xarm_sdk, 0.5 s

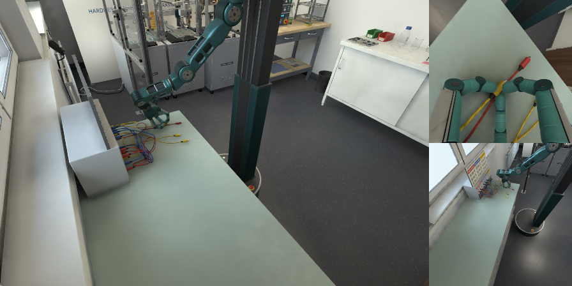R 436 -66 7, -53 23 -82, -4 96 29, 13, tips 0 -16 136, 11 6 137, -13 8 136. Base. Camera 770 1008 792, -41 -65 -64, -86 52 2
arm.set_servo_cartesian([436.0, -66.2, 7.0, 160.3, -30.0, -167.8])
arm.set_gripper_position(74)
arm.move_thumb(0.0, -16.0, 136.5)
arm.move_index(11.1, 6.4, 136.7)
arm.move_middle(-13.4, 7.7, 135.9)
base.move(0.0, 0.0, 0.0)

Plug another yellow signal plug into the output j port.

arm.set_servo_cartesian([443.9, -70.5, 17.9, 160.1, -30.5, -167.7])
arm.set_gripper_position(0)
arm.move_thumb(0.0, -8.5, 133.7)
arm.move_index(6.1, 3.3, 132.6)
arm.move_middle(-6.6, 3.8, 132.5)
base.move(0.1, 0.0, 0.0)
